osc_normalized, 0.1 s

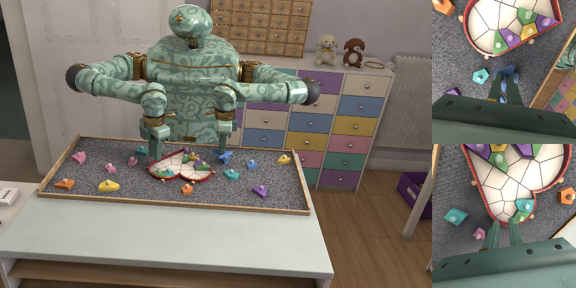R 503 -86 71, 0 1 -100, 73 69 1, 20. L 449 137 81, 1 1 -100, -100 -4 -1, 13. Base. Camera 1533 108 734, -86 1 -51, -3 100 6

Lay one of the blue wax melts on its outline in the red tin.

[0.021, -0.134, -0.005, -0.001, 0.005, -0.207, 0.64, -0.040, -0.152, -0.006, 0.004, 0.005, 0.216, 0.84, 0.000, 0.000, 0.000]
